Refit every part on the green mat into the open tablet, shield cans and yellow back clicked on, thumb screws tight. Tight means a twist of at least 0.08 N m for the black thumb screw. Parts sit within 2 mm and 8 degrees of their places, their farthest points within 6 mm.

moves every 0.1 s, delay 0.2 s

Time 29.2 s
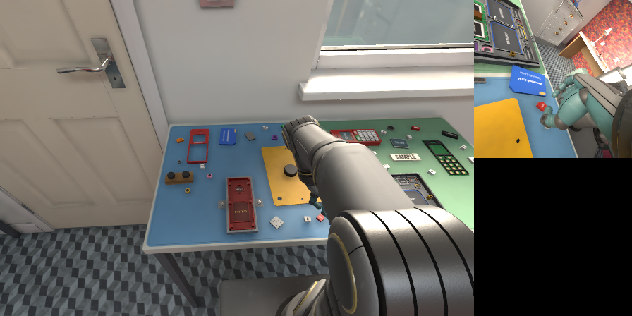C548 R553625319500600500562500422012t514522591i515557592m506536563e532547266 E497548

R501501500
R501503501
R502505501
R502506501499501500500
R502507501
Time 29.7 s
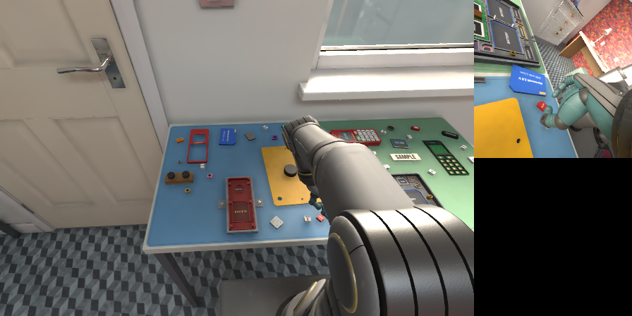C548 R553625319500600500562500422012t514522591i515557592m506536563e532547266 E497548

R501507501
R501507501500501500500
R501507501
R501507500
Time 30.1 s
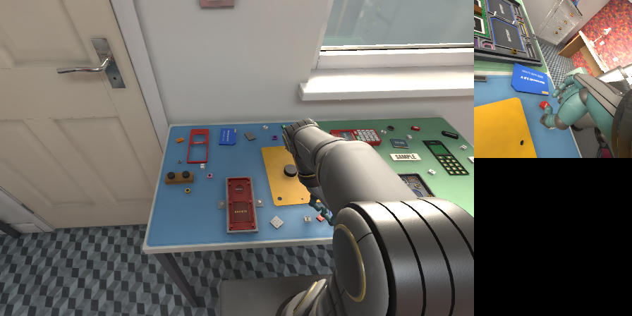C548 R553627319500600499562500421012t514522591i515557592m506536563e534547268 E497548

R501507500
R500506500
hold
hold
